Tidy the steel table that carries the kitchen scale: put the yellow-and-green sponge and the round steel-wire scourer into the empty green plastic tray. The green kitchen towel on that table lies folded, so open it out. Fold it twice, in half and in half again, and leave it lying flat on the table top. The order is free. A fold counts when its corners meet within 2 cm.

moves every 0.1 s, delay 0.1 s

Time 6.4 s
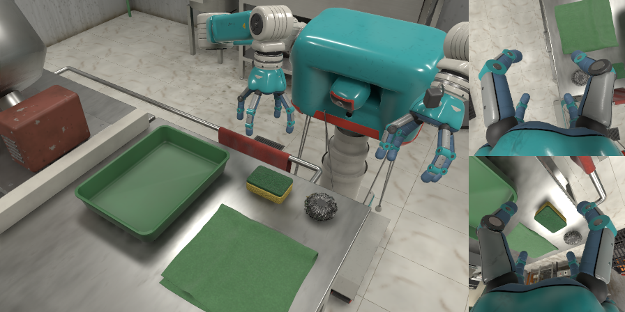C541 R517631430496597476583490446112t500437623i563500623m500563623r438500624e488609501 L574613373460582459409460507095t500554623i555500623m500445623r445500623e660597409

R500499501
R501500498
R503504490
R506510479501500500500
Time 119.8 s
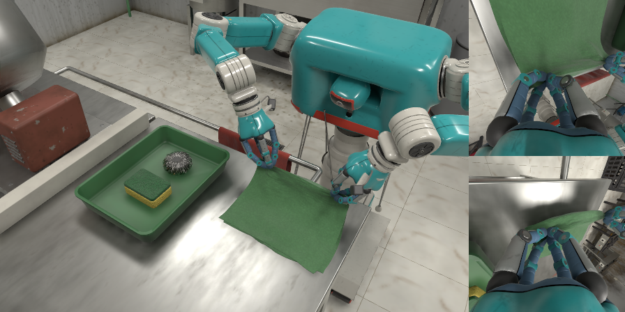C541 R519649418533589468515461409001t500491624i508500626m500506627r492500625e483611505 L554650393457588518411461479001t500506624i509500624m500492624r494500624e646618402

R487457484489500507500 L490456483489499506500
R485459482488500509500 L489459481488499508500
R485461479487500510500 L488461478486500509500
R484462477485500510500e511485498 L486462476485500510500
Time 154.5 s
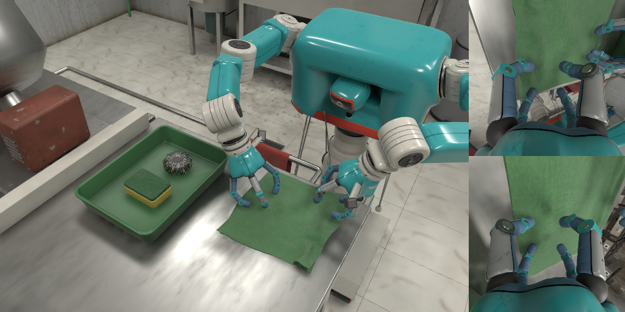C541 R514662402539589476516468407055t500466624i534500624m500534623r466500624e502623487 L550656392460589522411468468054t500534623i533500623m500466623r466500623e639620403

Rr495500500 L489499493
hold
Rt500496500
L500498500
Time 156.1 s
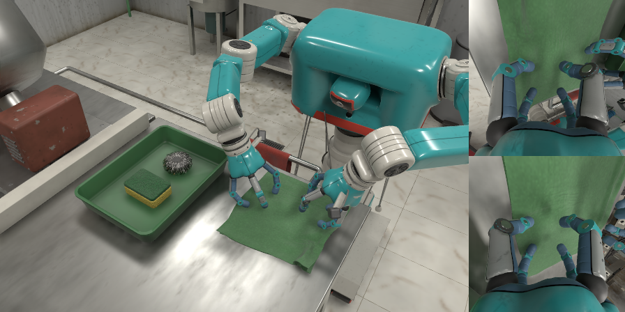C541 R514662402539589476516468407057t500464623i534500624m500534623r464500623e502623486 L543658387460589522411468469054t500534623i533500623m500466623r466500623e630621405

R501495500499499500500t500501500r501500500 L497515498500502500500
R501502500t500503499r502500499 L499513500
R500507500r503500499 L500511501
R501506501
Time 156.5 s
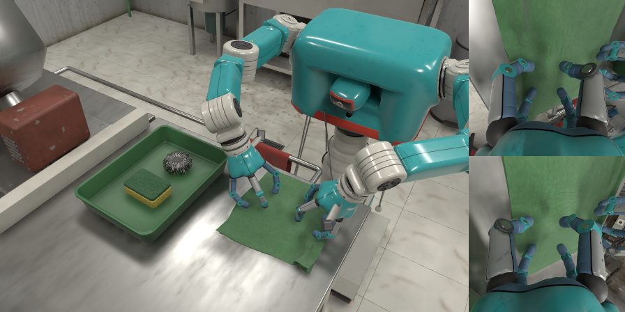C541 R514662402539589476518467407056t500465623i534500624m500534623r465500623e504623486 L542664386461589523410468471054t500534623i533500623m500467623r466500623e628625405

L500504501
Lm500498501
Li503500501
Rt500502501i495500500m500496500r503500501 Lt500496500i497500501m500502501r504500500
R499501500t500503501i494500500m500495500r504500501 L501503500t500495500i496500501m500503501
Rt500503500r504500500 L502502500t500495500m500503501r504500500
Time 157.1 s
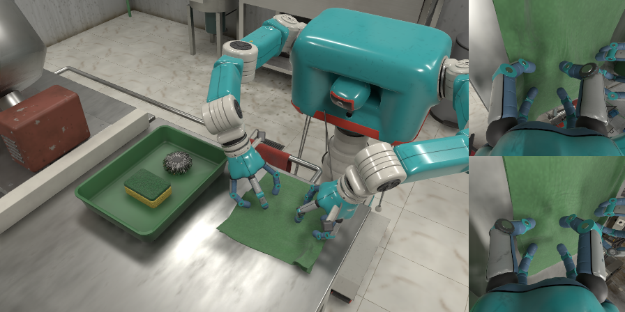C541 R514663402539589476518467407052t500468622i533500624m500534623r468500623e503623486 L542665386461589522410467471051t500533623i531500623m500469622r466500623e628625405

R499501501t500504500i494500499m500495500r505500500 L502502500t500495500i496500500m500503501r504500500
R499501502t500504500i494500499m500495500r505500500 L502502500t500495500i496500500m500503501r504500500
R498501502i494500500 L502502500t500495500i496500500m500504500r504500500
R498501501t500503501m500495500r504500500 L502501499t500495500i496500500m500504500r504500500
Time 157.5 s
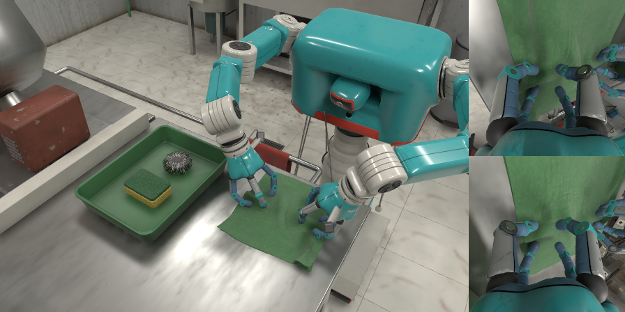C541 R514663402539589476518467407041t500474622i526500623m500528623r474500623e502624486 L542665386461589523410468471038t500526623i525500623m500475623r471500623e628625405

R498500501t500503501i496500500m500495500r504500500 L503501499t500495500i497500501m500503501r504500500
R498500502t500503501i495500500r504500500 L503501500t500495500i497500501m500503501r504500500
Rt500504500i495500500m500495500r504500500 L503501500t500495500i497500501m500503501r504500500
R499501501t500504500i495500500m500495500r504500500 L502501499t500495500i496500501m500504501r504500500
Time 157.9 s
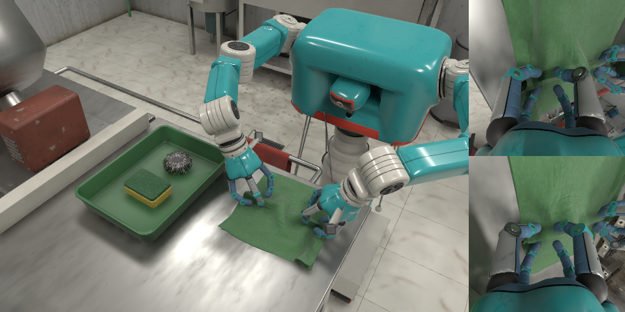C541 R513664403539589476518467407030t500479623i521500623m500523623r479500623e502624487 L543665386461589523410468471026t500520623i519500623m500481622r476500623e629625404

R498501501t500504500i495500500m500495500r504500500 L502501499t500495500i496500500m500504500r504500500
R498500502t500503501i495500500m500495500r504500501 L502501500t500495500i496500500m500504500r504500500
R498500502t500503501i495500500m500495500r504500501 L502501500t500495500i496500500m500504500r504500500
Rt500504501i494500500m500495500r504500501 L502501499t500495500i497500501m500503501r505500500
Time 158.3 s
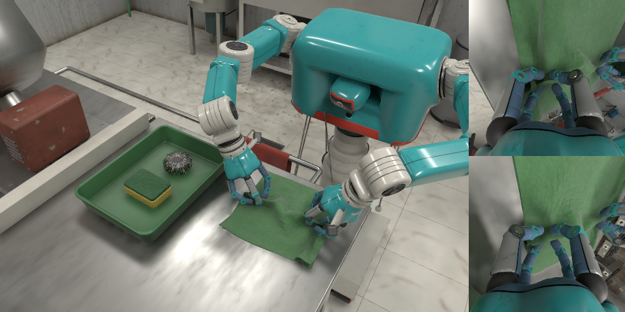C541 R512664403539589476518467407019t500485622i516500623m500518623r484500623e500624487 L544666385461589523410468471015t500514623i514500622m500486622r480500623e630626404

R499500501t500504500i494500500m500495500r505500500 L502501499t500495500i497500501m500503501r505500500
R499501501t500505500i494500500m500495500r505500500 L503501499t500495500i497500501m500503501r505500500
R499501502t500505500i494500499m500495500r505500500 Lt500495500i496500501m500504501r505500500
Rt500505500i493500499m500494500r505500500 L502502500t500494499i495500500m500505500r505500500
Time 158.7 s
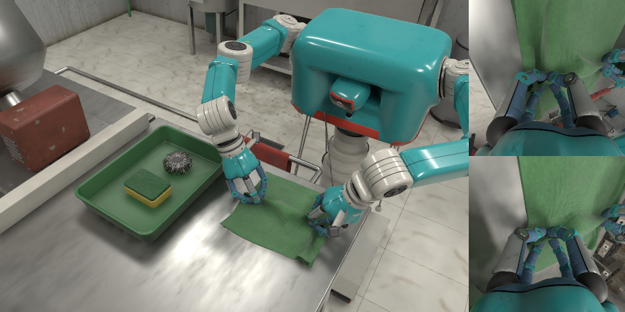C541 R511664403539589476518467407010t500489623i510500624m500512623r489500623e500624488 L545666385460589523410467471006t500509624i510500623m500490623r485500623e631626404

R499501501t500506499i492500500m500493499r506500499 L502502500t500493499i494500500m500506500r506500500
Rt500501499i491500501m500492499r502500499 Lt500492499i498500499m500502499r507500499
Ri489500499m500490500 Lt500497498r509500498
Ri494500497m500489500 Lr510500498
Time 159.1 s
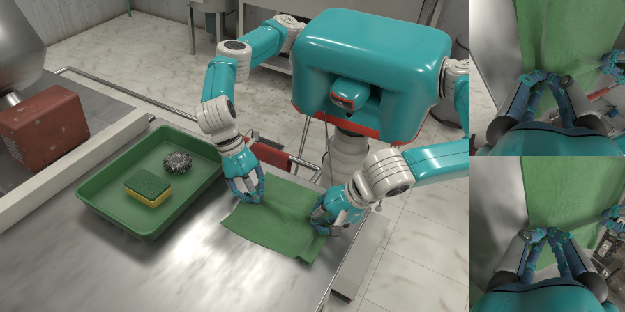C541 R511664404539589476518467407007t500490625i508500627m500511626r489500625e499624488 L545666385460589523410467471004t500507626i510500625m500490625r486500625e631626404

Rt500511494i481500488m500482489r515500492 Lt500487493i483500492m500516492r517500491
Rt500519489i469500477m500471477r526500483 L501503500t500478487i473500482m500527482r528500481
Rt500525483i461500467m500464465r533500474 Lt500472481i465500473m500535473r535500471
Rm500464467 Li466500472
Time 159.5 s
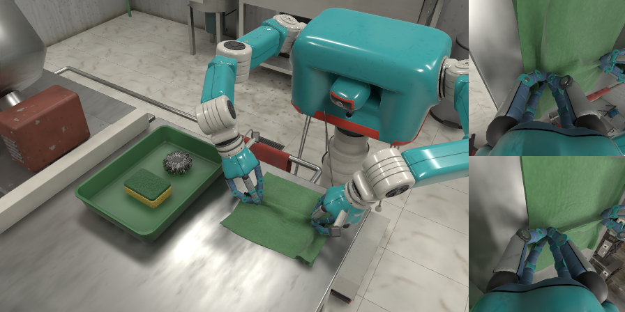C541 R511664404539589476518467407005t500491624i507500627m500510627r490500624e499624488 L545666385460589523410467471002t500506625i509500624m500490624r488500625e631626404

Ri462500469m500465469
Lt500474481
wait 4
R499488501500500501500 L501490499499500500500
R499474502498500502500 L501476499497500501500
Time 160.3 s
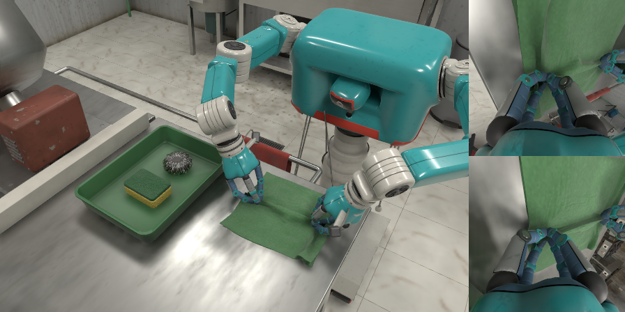C541 R511664404539589476518467407004t500492623i506500627m500509626r491500623e499624488 L545666385460589523410467471001t500505625i508500624m500491624r489500625e631626404

R499461502496500503500m500465470 L501462499496500503500
R499455502495500503500e500475506 L501455499495500503500
R497455498492501505500e499472507 L498454493492501505500
R493457493489502507500 L494457489488502507500
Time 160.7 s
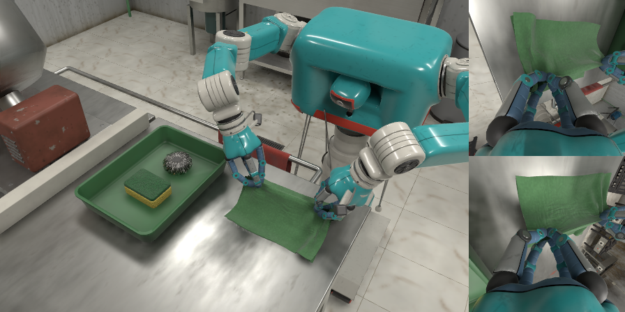C541 R511648403536589471519462409004t500492623i506500627m500509626r491500623e499617490 L544650383457589517411462474001t500505625i508500624m500491624r489500625e631619405

R490467489487502508500 L491468484486502508500
R488472485484503509500 L489471481485501509500
R487482485484502510500 L488481481484501510500
R486489484484502511500 L487488481484501510500r533500473
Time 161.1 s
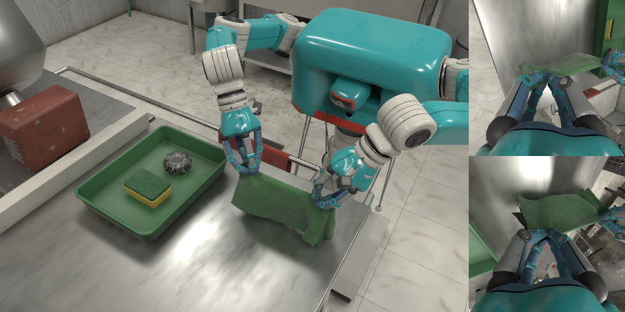C541 R507636398524584452522447418004t500492623i506500627m500509626r491500623e497609493 L539638376447585501416448485001t500505625i508500624m500491624r489500625e631613406

R486494482484501511500 L488493479484501510500
R485496483484501510500 L488495480484501510500
R487497486487501508500 L490497483486500509500
R490497489490501507500 L493498487490500507500
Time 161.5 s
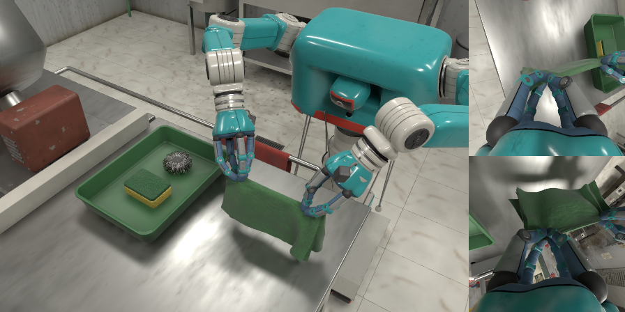C541 R501634390511574434530434431004t500492623i506500627m500509626r491500623e494609496 L533636368435574484425434500001t500505625i508500624m500491624r489500625e631614406

R494497494494501504500 L497497492494500504500
hold
hold
hold
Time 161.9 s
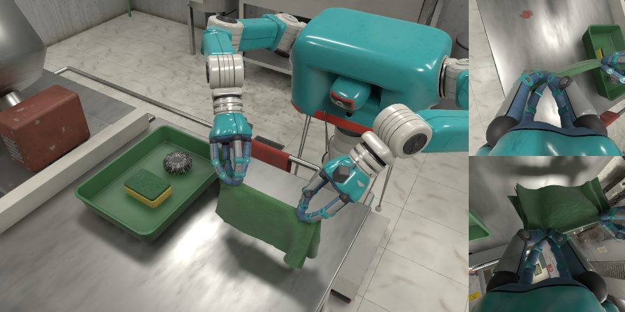C541 R499634387508570429532431435004t500492623i506500627m500509626r491500623e493610496 L531636365432570479428431505001t500505625i508500624m500491624r489500625e632615405

hold
hold
hold
hold
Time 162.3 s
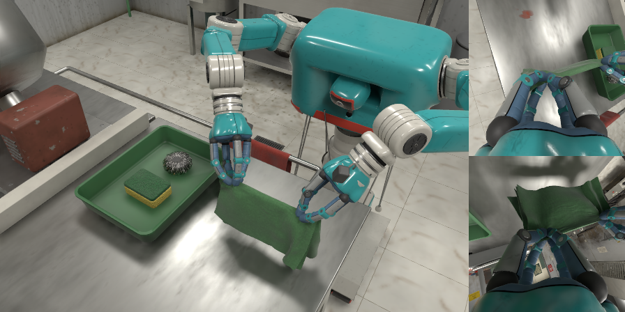C541 R499634387508570429532431435004t500492623i506500627m500509626r491500623e493610496 L531636365432570479428431505001t500505625i508500624m500491624r489500625e632615405

hold
hold
hold
hold
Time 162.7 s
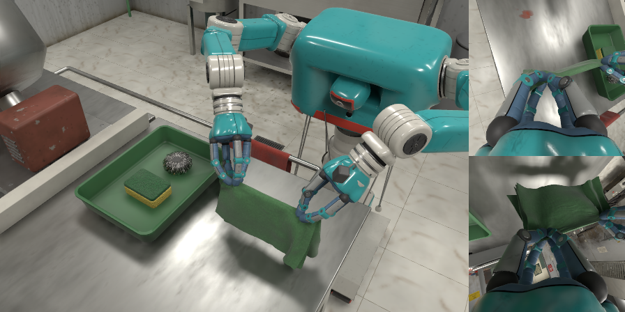C541 R499634387508570429532431435004t500492623i506500627m500509626r491500623e493610496 L531636365432570479428431505001t500505625i508500624m500491624r489500625e632615405

hold
hold
hold
hold
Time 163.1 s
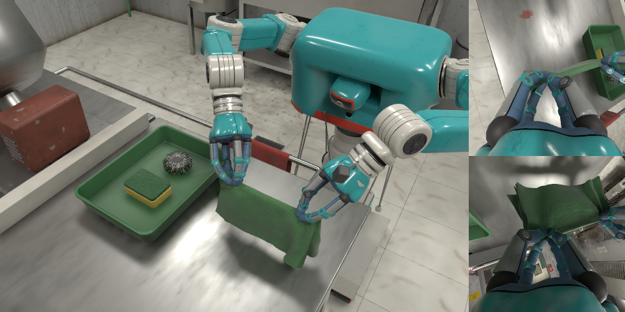C541 R499634387508570429532431435004t500492623i506500627m500509626r491500623e493610496 L531636365432570479428431505001t500505625i508500624m500491624r489500625e632615405

hold
hold
hold
hold
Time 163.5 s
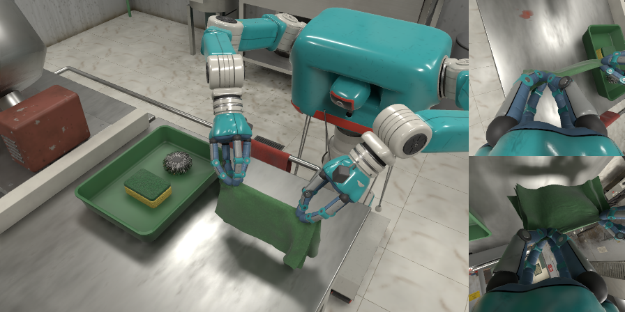C541 R499634387508570429532431435004t500492623i506500627m500509626r491500623e493610496 L531636365432570479428431505001t500505625i508500624m500491624r489500625e632615405

hold
R503506507 L505506505
R507514513e485500513 L509514511
R510518518e482499518 L513518516
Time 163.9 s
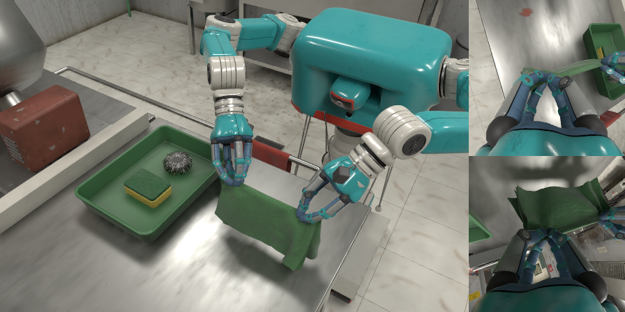C541 R500636389508570429532431435004t500492623i506500627m500509626r491500623e492610497 L532638367432570479428431505001t500505625i508500624m500491624r489500625e633616405

R512518521e483497518 L515517519
R513517523e485495518 L516517520
R514516523499500500500 L516516521499500501500e524501496
R514517523498500501500 L516517521498500501500e523501497
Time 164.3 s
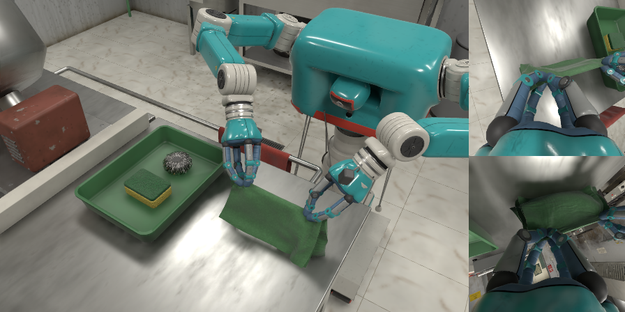C541 R506644397507570429532431435004t500492623i506500627m500509626r491500623e485609504 L538646375431570479428431505001t500505625i508500624m500491624r489500625e643618402

R514518523498500502500 L516517521498500501500e521501498
R513520523498500502500 L515519521497500502500
R513518522497500502500 L515519520497500503500
R513518522495500503500 L515518520495500503500
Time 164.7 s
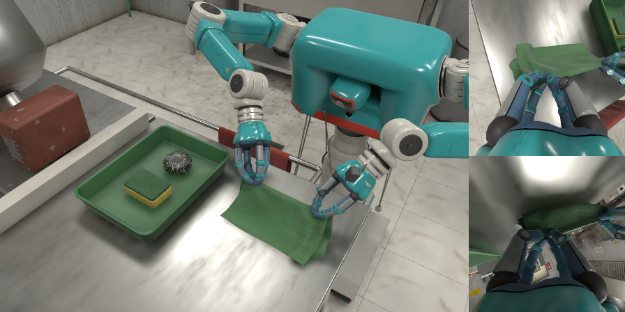C541 R511653405505567426534429438004t500492623i506500627m500509626r491500623e481607510 L543655384430567476430429508001t500505625i508500624m500491624r489500625e652619401

R513519522494500504500 L515518520494499503500
R512518521494500504500 L514518518494499504500
R510514517495500504500 L511514515494500504500
R505507510r532500475 L507507509496500503500
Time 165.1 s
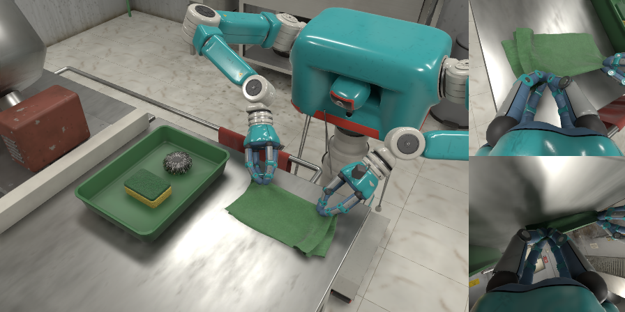C541 R517660413502561421538426444004t500492623i506500627m500509626r491500623e477610514 L549663391426561471434427513001t500505625i508500624m500491624r489500625e659623401

R501501504498501501500
hold
R500499501500500500500
hold
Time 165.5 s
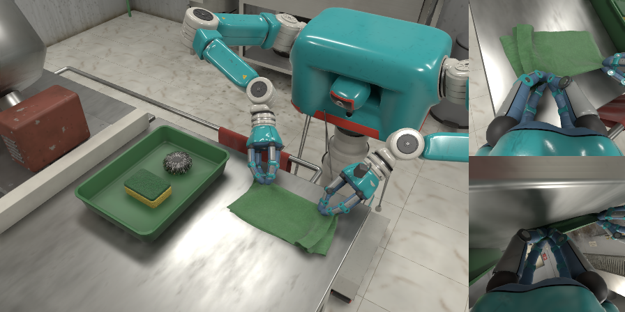C541 R518662415501559419539426446004t500491623i506500627m500509626r491500623e476613514 L549664393425559470435426515001t500505625i508500624m500491624r489500625e661625401

hold
R500497501i463500470m500466471r531500476 L501497501i467500473m500534473
R501496501t500516489i473500479m500474480r523500484 L500496501t500483488i476500482m500525482r525500482
R502495501t500501496i496500494m500494492r505500495 L500495502t500500495i495500494m500506494r507500493
R502495500t500490499i512500497m500508497r491500499 L500495502t500512499i510500498m500492498r493500498
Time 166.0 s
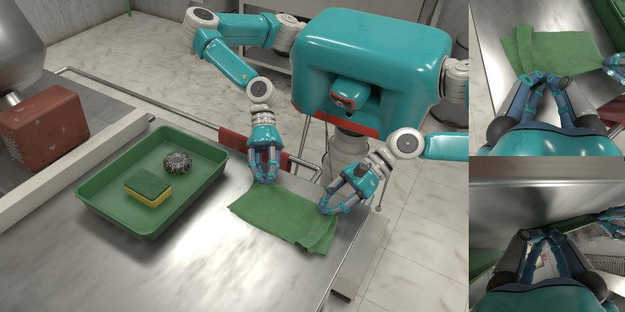C541 R518662415501560420539426446005t500491623i506500626m500510626r491500623e476612514 L549664393425559470435426515001t500505625i508500624m500491624r489500625e661625401

R502496500t500489500i517500499m500510498r489500500 L500495503t500513500i512500499m500489499r491500499
R502496500t500489501i515500498m500511500r488500502 L499496503t500515500i513500501m500488500r490500500
R503496501t500495501i508500499m500507501r493500502 L499496503t500507500i507500501m500493501r494500501
R503495500501500500500t500499500i502500499m500502500r498500500 L499495502501500499500t500502500i502500501m500498501r498500501
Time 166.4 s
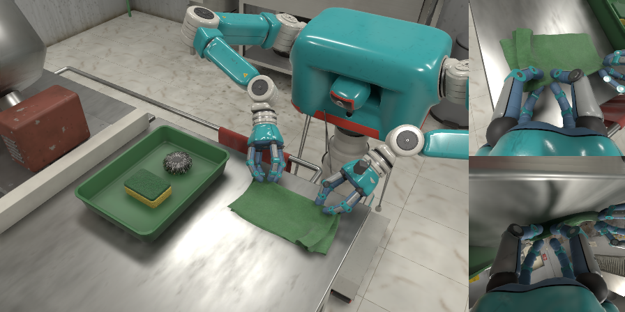C541 R519660415501560420539426445023t500481623i519500624m500518623r482500622e476612514 L549662394426559469435426515023t500518623i518500622m500482622r482500623e660624401

R501492500505500497500t500501500i499500500 L499492501505500497500
R499488499510500494500m500499500r501500500 L499488500509500494500r501500500
R499486499513500491500 L500487499513500491500t500499500
R499488498514500490500 L500488499515500490500e489483503
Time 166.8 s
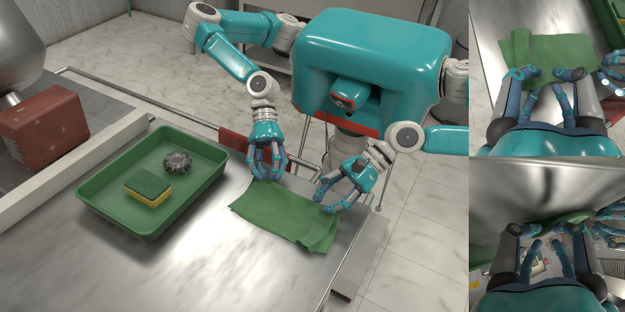C541 R519658414504565424536429440027t500480623i520500623m500520623r480500623e478608514 L549660394428565474431428510027t500520623i520500623m500480623r480500624e659621401

R499493498514500490500 L499492499515500490500
R499497498515500490500 L499497499515500490500
R499500499515500490500e506506488 L499500499515500491500
R500502499515500490500 L499502499515500491500
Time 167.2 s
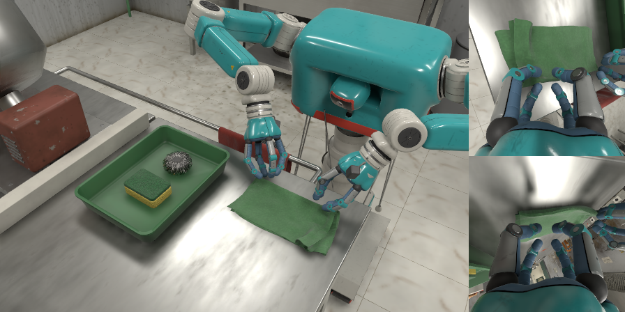C541 R518655414514579440526438426026t500480623i520500623m500520623r480500623e480607511 L548657393439579490421439495026t500520623i520500623m500480623r480500623e653617402

R500506499513500491500 L499506499514501491500
R500510499511500492500 L499509499512501492500
R499513499509500494500 L499513499509500494500
R500512500506500496500 L500513500506499496500
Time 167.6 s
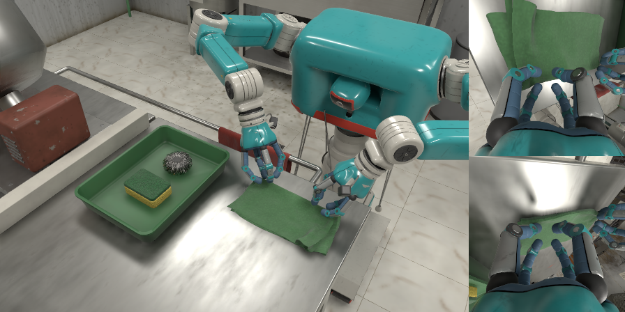C541 R518659413526586456519451415026t500480623i520500623m500520623r480500623e482611506 L548660393450586507414452484026t500520623i520500623m500480623r480500623e646619402

R501507501503500498500 L501508500
R500502501
hold
L500499501
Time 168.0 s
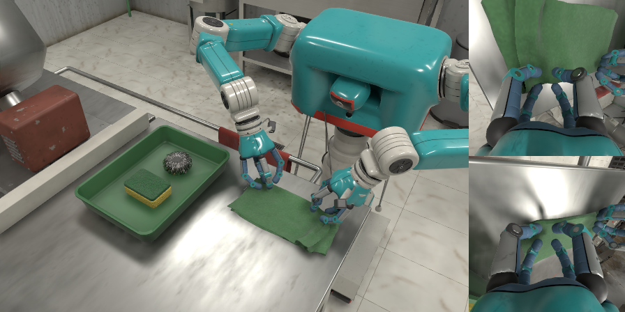C541 R518662413530587462517456412026t500480623i520500623m500520623r480500623e483614504 L548664393453588512412456481026t500520623i520500623m500480623r480500623e644621401

hold
hold
R501498501
L501498502
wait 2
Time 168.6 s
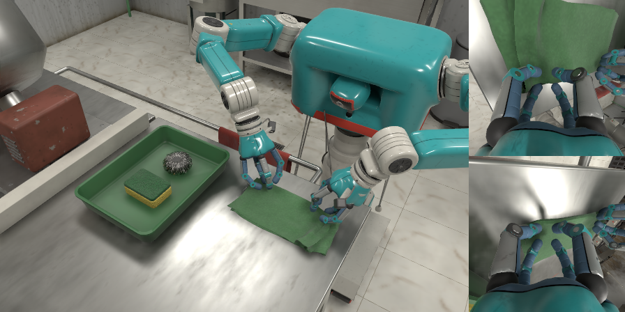C541 R518662413530587461517456412026t500480623i520500623m500520623r480500623e483614504 L548664393453588512412456481026t500520623i520500623m500480623r480500623e644621401

hold
R500489499501502500500 L500487500
R499481497501504500500 L498477498501499500500
R499482494500509498500 L495478496502496500500
R497490490501515497500e507491497 L492487493503494499500
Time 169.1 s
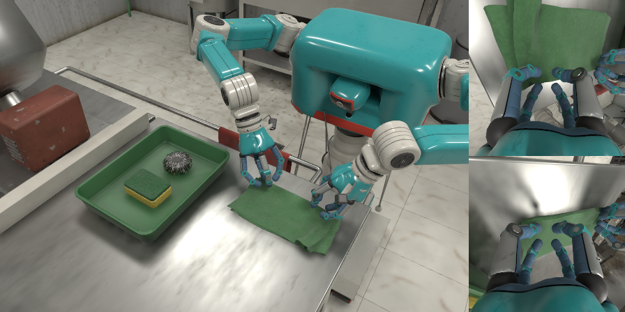C541 R518659413528588461514456411026t500480623i520500623m500520623r480500623e484613503 L548660392453587512413456480026t500520623i520500623m500480623r480500623e643619402

R496496488502518497500 L491494490504493499500
R496497487502518497500 L491497490504493500500
R496498488501518497500 L491497491504493500500
R496498488501517497500 L491497492503493500500
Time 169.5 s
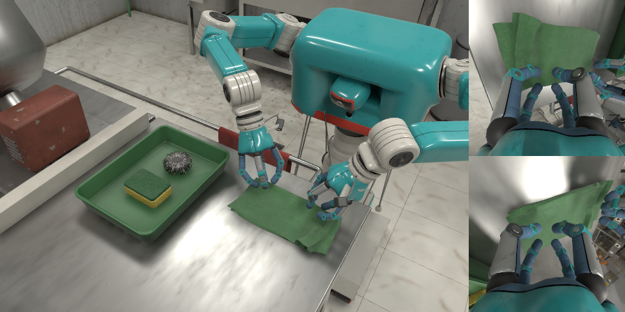C541 R516656408523587457490458410026t500480623i520500623m500520623r480500623e488610501 L544657389453587512415458470026t500520623i520500623m500480623r480500623e638618403

R496498488501517497500 L491497491503493500500
R496499488502518497500 L491498490504493500500
R496498488502518497500 L490498490504493499500
R496499487501518497500 L490497491503493499500
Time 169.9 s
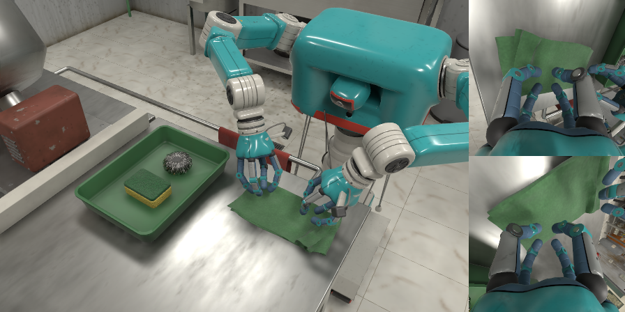C541 R514656402515588454465461415026t500480623i520500623m500520623r480500623e492609498 L540656384452587512418460459026t500520623i520500623m500480623r480500623e632619404

R496499487501518497500e515498490 L491498491503493500500
R496501488501517497500e515499490 L492500491503493500500
R496506489501513498500 L492505490503495500500
R496511492501508498500 L493509490502497500500
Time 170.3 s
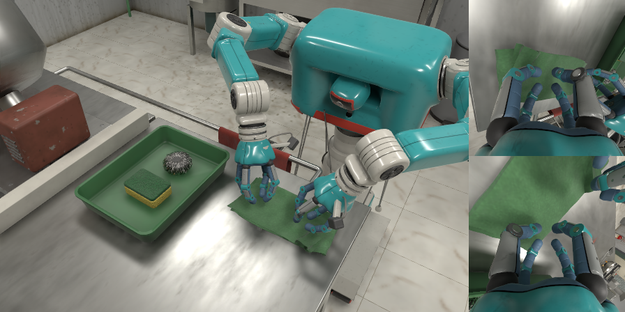C541 R512657396507588453442465426026t500480623i520500623m500520623r480500623e498609493 L536656380451587511423463448026t500520623i520500623m500480623r480500623e626620407

R498508496 L496507494
R500502499500501500500 L500501498
hold
hold
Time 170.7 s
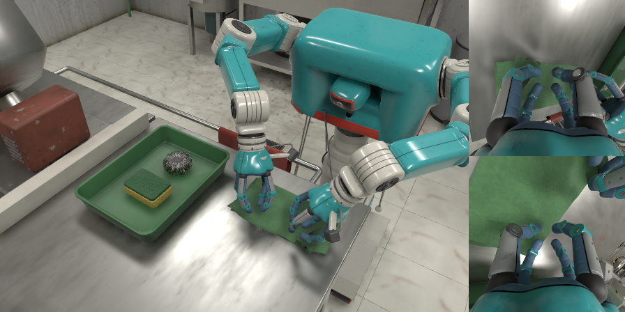C541 R511660394505588453436467430026t500480623i520500623m500520623r480500623e500611491 L533659377451586512424464446026t500520623i520500623m500480623r480500623e621622408

R500503500 L502501501500505500500
R501506501 L504504501500510500500
R501507501 L505505501500511500500
R500506501 L504504502500511500500
